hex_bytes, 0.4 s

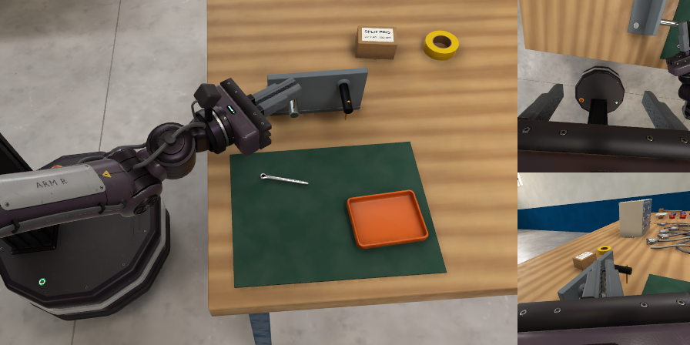R 28 553 484, 83 3 55, 55 0 -83, 5. L -106 345 673, 0 100 0, 12 0 -99, 110. Camera 686, -3 86 52, 100 4 0

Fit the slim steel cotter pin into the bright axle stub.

7198037EF7FF7877F5FFF800800800800800800000
